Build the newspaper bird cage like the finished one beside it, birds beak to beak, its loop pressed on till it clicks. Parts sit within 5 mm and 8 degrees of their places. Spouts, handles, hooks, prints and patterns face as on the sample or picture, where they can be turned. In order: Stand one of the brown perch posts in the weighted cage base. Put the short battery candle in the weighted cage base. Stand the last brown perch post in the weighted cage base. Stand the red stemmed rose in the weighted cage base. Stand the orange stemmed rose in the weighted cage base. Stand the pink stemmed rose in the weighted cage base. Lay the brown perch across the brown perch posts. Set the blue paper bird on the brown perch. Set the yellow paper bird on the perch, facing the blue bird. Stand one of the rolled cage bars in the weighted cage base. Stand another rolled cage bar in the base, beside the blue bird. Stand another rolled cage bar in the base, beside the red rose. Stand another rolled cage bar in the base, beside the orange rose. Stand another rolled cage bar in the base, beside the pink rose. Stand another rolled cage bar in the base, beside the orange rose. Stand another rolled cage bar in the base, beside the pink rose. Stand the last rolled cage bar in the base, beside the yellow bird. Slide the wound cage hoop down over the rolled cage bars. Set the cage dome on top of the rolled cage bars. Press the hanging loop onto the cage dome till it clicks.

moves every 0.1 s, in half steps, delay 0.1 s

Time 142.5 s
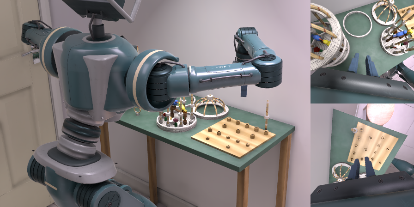C524 R578680654499600500479500402017e576629578 L475694712554584509516500401021e373634719

R581504489
R565508493
R544510496500500497500
R527510497
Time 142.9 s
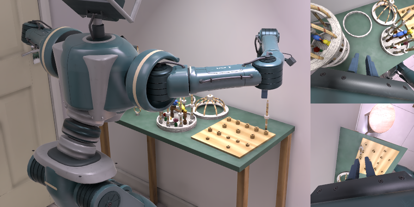C524 R593681652500600500479500402017e576630578 L475694712554584509516500401021e373634719

R513506498
hold
hold
R499500502
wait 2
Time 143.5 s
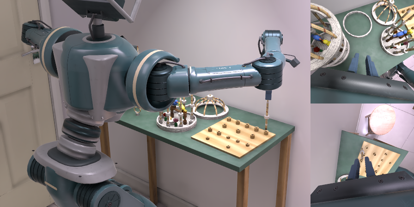C524 R595682652501600500479500402017e576630579 L475694712554584509516500401021e373634720

hold
R499500502
hold
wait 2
R500510500
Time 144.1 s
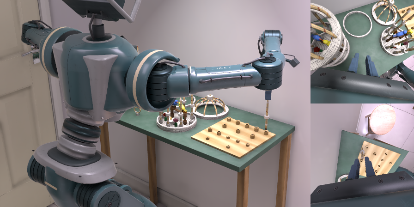C524 R595682652501600500479501402017e576630579 L475694712554584509516500401021e373634720

R500522500
R500530500
R500534500e500508500
R500534500e500506500
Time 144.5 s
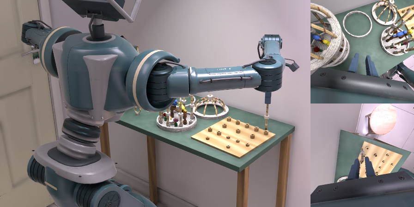C524 R595688653500600500479500402017e576632579 L475694712554584509516500401021e373634720

R500530500
R500524500
R500518500
hold
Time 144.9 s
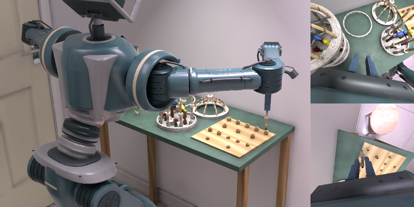C524 R594694653500600500479501402017e576634579 L475694712554584509516500401021e373634720

hold
R500500500500500500490
hold
hold
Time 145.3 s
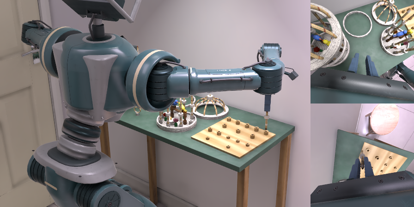C524 R595694653501600500479501402007e576634579 L475694712554584509516500401021e373634720

hold
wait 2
R500484500
R496470502
R483468504
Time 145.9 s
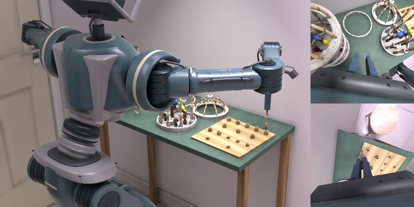C524 R594691653500600500479501402007e576633579 L475694712554584509516500401021e373634720

R465474509
R437480517
R414488523
R401492525
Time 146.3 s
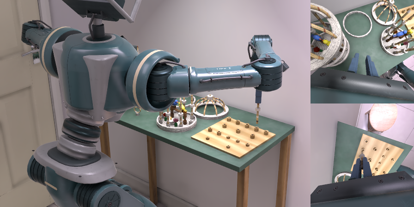C524 R578686657501600501479501402007e576631580 L475694712554584509516500401021e373634720

R397496527
R395498525e497494534
R395498525e494492543
R397496527e492494549
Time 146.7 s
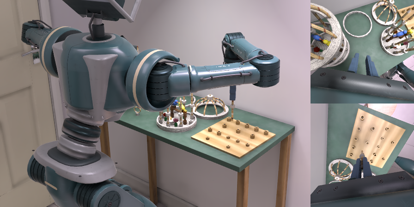C524 R558686662501600500479501402007e575630588 L475694712554584509516500401021e373634720

R397498527e488494556
R398500525
R404500525
R418504521
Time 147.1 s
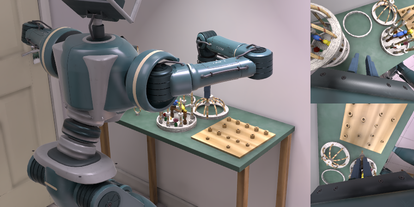C524 R536685667500600500479500402007e572629601 L475694712554584509516500401021e373634719

R436508516
R460512510
R479514506
R493510502
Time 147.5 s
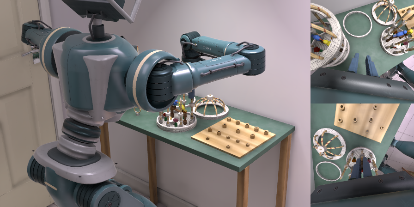C524 R526688670500600500479500402007e569630608 L475694712554584509516500401021e373634719

hold
hold
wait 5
R501502498
R501506498
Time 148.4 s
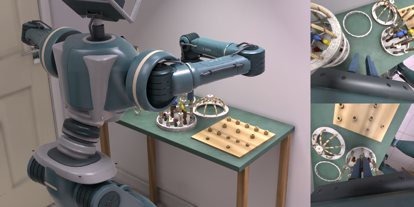C524 R526688670500600500479500402007e569630607 L475694712554584509516500401021e373634719

R500508500
R500508500
R500512500
R500516500
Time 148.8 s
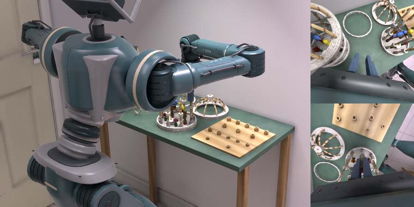C524 R525690670500600501479500402007e569631607 L475694712554584509516500401021e373634719

R500522500
R500524500
R500522500
R500516500
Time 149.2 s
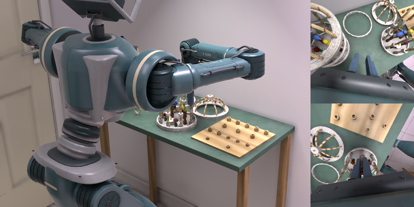C524 R525694670500600501479501402007e569633608 L475694712554584509516500401021e373634719

R501514498
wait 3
R501508498
R501502498500500500511
R501500498
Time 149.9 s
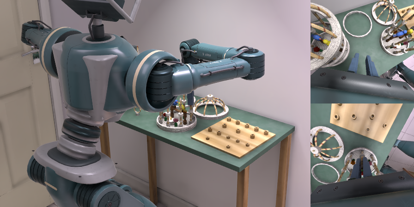C524 R525694670500600501479501402007e569633607 L475694712554584509516500401021e373634720

hold
hold
hold
hold
R500482500 L510498501499500504500
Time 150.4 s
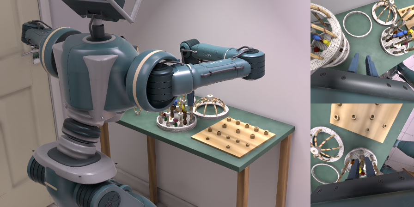C524 R526694670500600501479501402018e569633607 L475694712554584509516500401021e373634719

R500462500 L523496501498500509496
R501450498 L545506500497500516500
R503448497500494500500 L564520500496498523500
R512456484500478497500 L577530500498498527500e638486543
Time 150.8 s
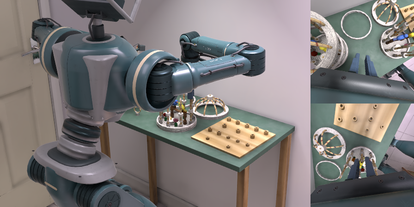C524 R526684669500600501481501402018e569629607 L485695712544590507517499401017e389633727

R522462466498460493500 L582536500496500529500
R533466447499444489500 L582540500495500530500
R542470436501432487500 L582542500495500530500
R545472430502430489500 L581538499496500529500
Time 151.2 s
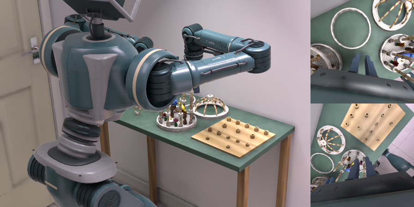C524 R533676659507600503521501402018e573624596 L503704712522598503517499401017e421633731

R543474429504430490500 L577538500495498527500
R544474432505428488500 L564536500496498523500
R544476432506430490500 L551530499497500519500
R540482436507436492500 L534522501498500511500
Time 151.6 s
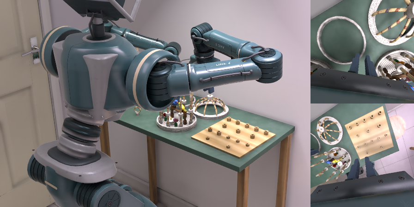C524 R543670643512598513568501426018e575625572 L517712712503600500517499402017e444637725

R533488444505442494500 L520516501499500507500
R523494462504456495500 L507510501
R514502478503472497500
R506504490
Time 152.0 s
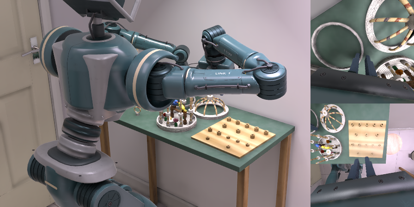C524 R548669634510597520588501453018e573627554 L519714711500600499517499402017e448639723

L500500503
R500500500500500500500
hold
L500502500
L500510500
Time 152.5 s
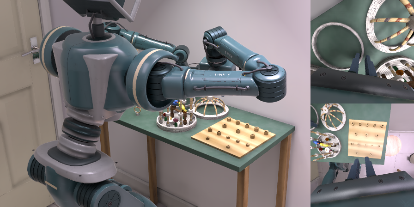C524 R548669634510597521589501454018e572628554 L519714712500600499517499402017e448639723

L499518502e507502498
Re498494499 L499520502
L502516501
L500510500
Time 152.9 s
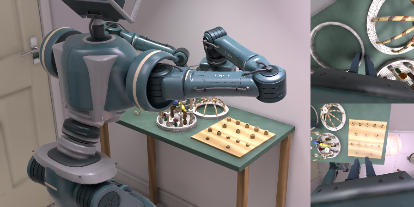C524 R549669634510597521589501454018e572627554 L519718712500600499517499402017e449640723

hold
hold
L500500500500498500489
hold
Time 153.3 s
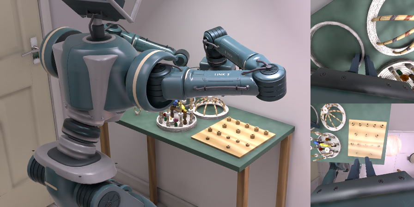C524 R549669634510597521589501454018e572627554 L519719712500600499518499402016e449640723

hold
hold
hold
hold
L500480500
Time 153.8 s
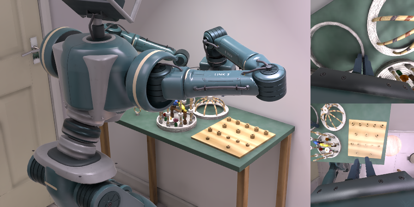C524 R549669634510597521589501454018e572627554 L519719712500600499518499402005e449640723

L500458500
L500430500
L500408500
L501402496500496500500
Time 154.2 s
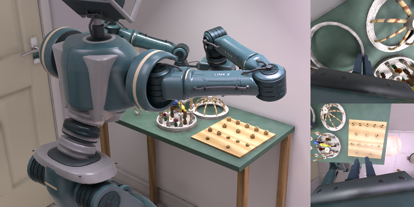C524 R549669634510597521589501454018e572627554 L519707712500600499518499402005e447633724

L502408486500490500500e498450499
L502420464499486502500e505452494
L503434439499484502500
L504450419500482500500
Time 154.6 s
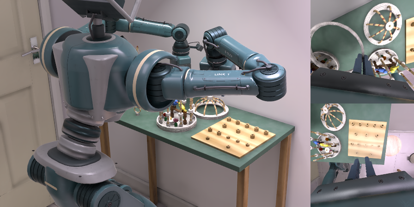C524 R549669634510597521589501454018e572627554 L520688707500600499526499404005e447623723

L506462405500482500500
L506474396500482500500
L507480395498480499500e542478470
L506486396498480499500e542478467
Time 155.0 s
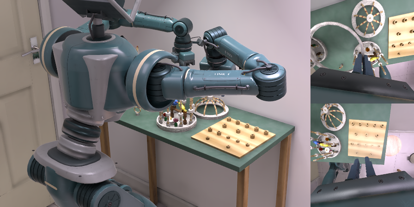C524 R549669634510597521589501454018e572627554 L521680685500600499539499408005e455618718

L505492400498482499500
L504504416500484500500
L506514436500488500500
L503520463498492499500
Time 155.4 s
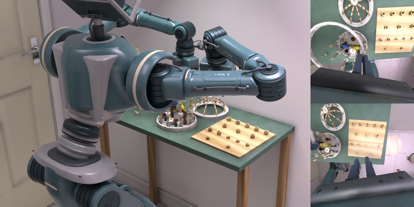C524 R549669634510597521589501454018e572627554 L522679665501600499551499414005e464617711

L500522484498494499500
L500514497
hold
L500500500
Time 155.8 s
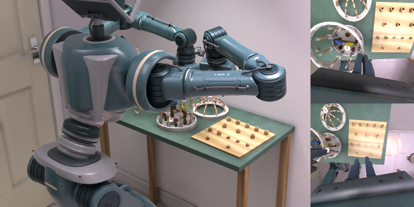C524 R549669634510597521589501454018e572627554 L522683662501600499554498416005e465618710

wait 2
L500502500
L502506501502500501500
L502508501
L500508500
L500514500
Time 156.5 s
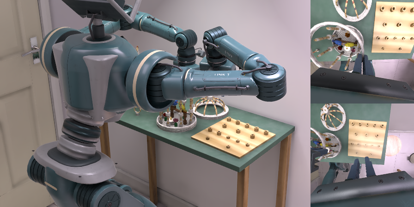C524 R549669634510597521589501454018e572627554 L523684662501600499554499416005e465619710

L500522500
L500528500
L500534500
L500536500
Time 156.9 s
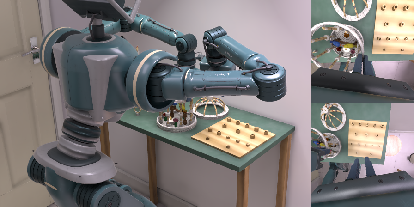C524 R549669634510597521589501454018e572627554 L522690662501600499554499416005e466622710

L500536500e504512498
L500532500
L500528500
L500522500
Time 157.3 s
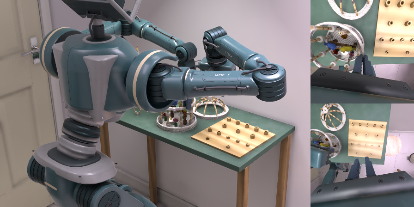C524 R549669634510597521589501454018e572627554 L522697662501600499554499416005e467625710

L500516500
L500508500
hold
hold
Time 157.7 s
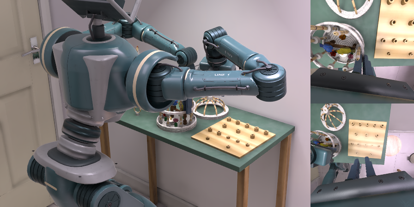C524 R549669634510597521589501454018e572627554 L522700662501600499554499416005e467626710

L500500500500500500510
hold
hold
hold
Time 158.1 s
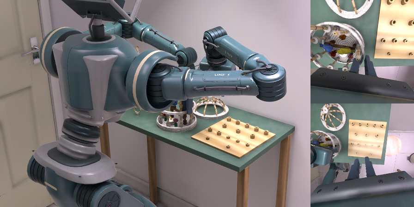C524 R549669634510597521589501454018e572627554 L522700662501600499554499416015e467626710

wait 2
L500482500
L500460500
L500442500
L500432500
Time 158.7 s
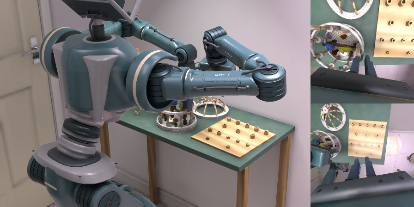C524 R549669634510597521589501454018e572627554 L522694662501600499554499416015e466623710

L502434504
L506446511e494468498
L520464528
L532480549500500500521
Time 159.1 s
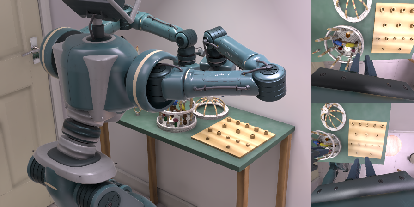C524 R548669634510597521589501454018e572627554 L525680665501600500554499416015e464617710

L543496569
L552508583
L557518590
L557526587e519520487
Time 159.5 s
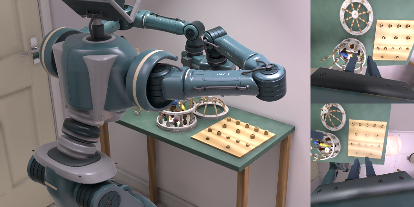C524 R548669634510597521589501454018e572627553 L534681680501600499554499416036e465621710

L554534581500500500500
L550542576
L538552560
L527554539502502501500
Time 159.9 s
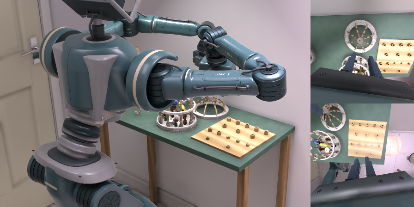C524 R549669634510597521589501454018e572627554 L546691698500600498554499416036e471628706

L516544522
L508532507501500498500
L502516501
hold
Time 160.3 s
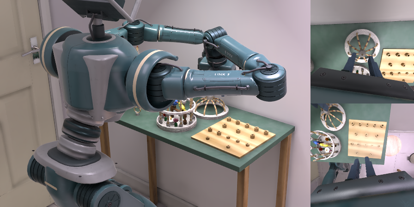C524 R549669634510597521589501454018e572627554 L548698701500600499554499416036e473633704

hold
hold
L500512500
L500524500
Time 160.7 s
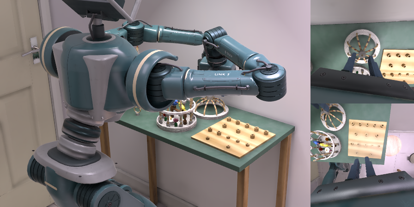C524 R548669634510597521589501454018e572627554 L548699701500600499554499416036e473633704

L500528500
L500522500
L500512500
hold
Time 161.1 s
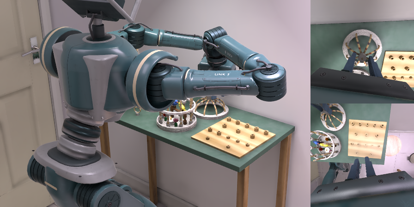C524 R549669634510597521589501454018e572627553 L548703701500600499554499416036e473636703

hold
L500500500500500500485
hold
hold
hold
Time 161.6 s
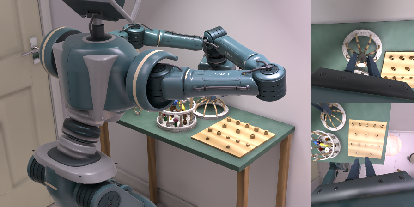C524 R549669634510597521589501454018e572627553 L548703701500600499554499416023e473636703

hold
hold
L500480500
Re500500500 L500456500e499470502
L500426500e497456503
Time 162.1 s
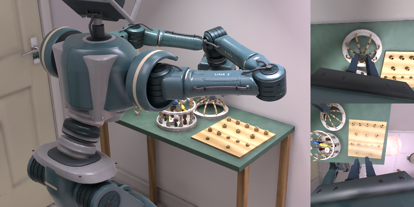C524 R549669634510597521589501454018e572627553 L548701701500600499554499416023e473633704

L500406500e497450500
L500394500e498444496
L498394499
L494404495500502500500
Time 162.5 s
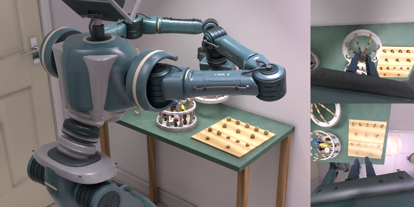C524 R549669634510597521589501454018e572627553 L548680701500600499554499416023e472621703

L485420487
L466440475500504500500
L445458463500504500500e453464536
R500500500 L426480451499504502500e443472544
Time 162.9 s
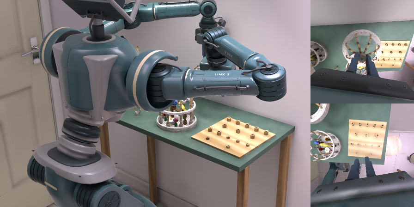C524 R549669634510597521589501454018e572627553 L542664697500600499552499415023e466613707

L415498442499506502500e441482544
L412508439500506500500
L414514441500504500500
L427518450499504502500
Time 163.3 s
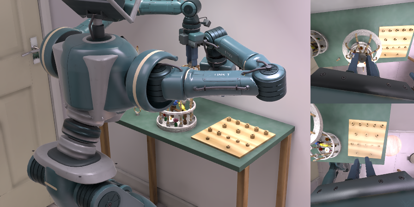C524 R549669634510597521589501454018e572627553 L524663685501600500549500413023e454610716

L443520458499504502500
L463520473
L481518486
L494512495
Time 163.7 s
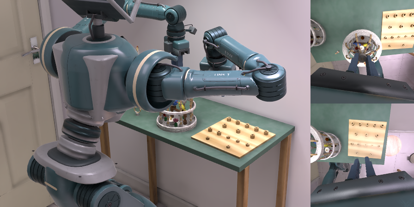C524 R549669634510597521589501454018e572627553 L513666677501600500547499412023e450611719

L498504499499502502500
hold
hold
L500504500
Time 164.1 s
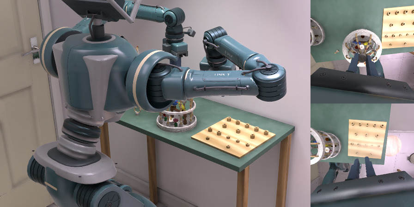C524 R549669634510597521589501454018e572627553 L513667677500600499546499411023e450612719

L500506500
L500506500
L500508500
L500510500e500498500
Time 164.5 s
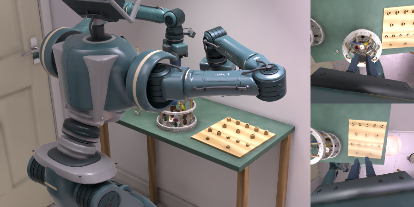C524 R549669634510597521589501454018e572627553 L513669677500600499546499411023e450613719

L500510500
L500508500
L500508500
hold
